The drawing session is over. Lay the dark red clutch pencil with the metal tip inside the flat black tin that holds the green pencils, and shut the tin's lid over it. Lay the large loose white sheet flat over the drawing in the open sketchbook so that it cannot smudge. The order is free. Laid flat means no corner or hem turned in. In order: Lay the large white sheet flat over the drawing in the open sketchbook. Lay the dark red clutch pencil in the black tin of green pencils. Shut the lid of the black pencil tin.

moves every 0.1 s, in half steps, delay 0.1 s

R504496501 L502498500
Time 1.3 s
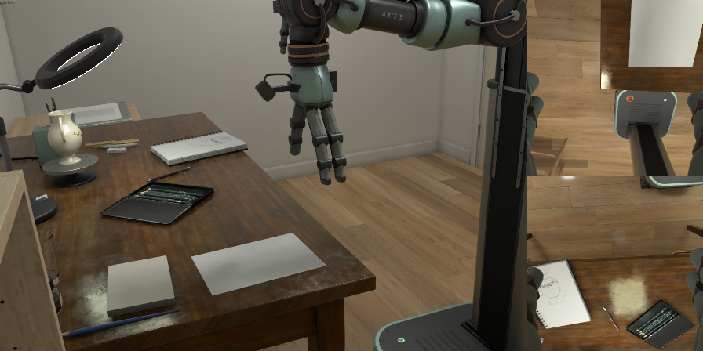C520 R517544606500600500531500405126t500425646i512574647m488574647e561455665 L514566441500600500469500595126t500575645i512426647m488426647e589519465

R504502501 L502504500
R504514501e500518500 L502516500e498516499
R504530499e500534500 L504532499e500534498
R504544499e506558500 L504544499e500546498
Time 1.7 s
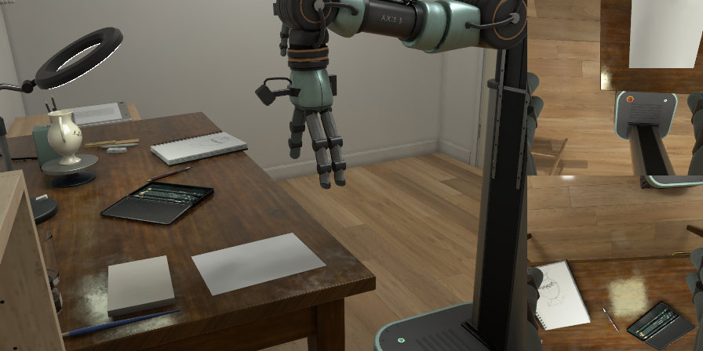C520 R517546606500600500531500405126t500425646i512574647m488574647e562457665 L514569441500600500469500595126t500575645i512426647m488426647e589519465

R502554500e525600502 L501554498e500548500
R502554500e529612501 L502556500e500546500
R504548499e516582498 L502548500e500544500
R504544501e500544500 L504544499e500546500
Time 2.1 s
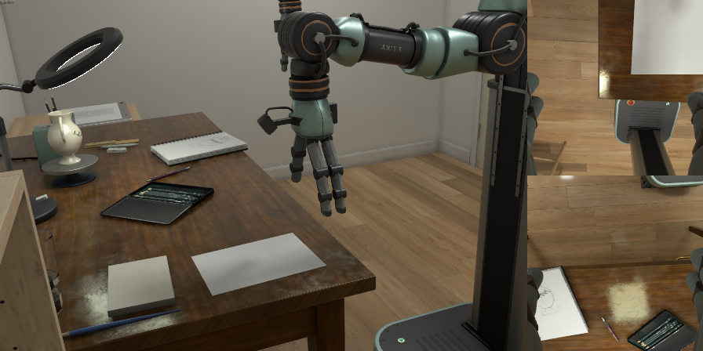C520 R517557606501600499531499405126t500425646i512574647m488574647e565474665 L514580441500600500469500595126t500575645i512426647m488426647e589529465

R502542500e500546500 L501544498e500544498
R502542500e498540500 L501544498e500544500
R502536500e477498500 L502538500e498544500
R504520501e469472500 L502522500e498534500
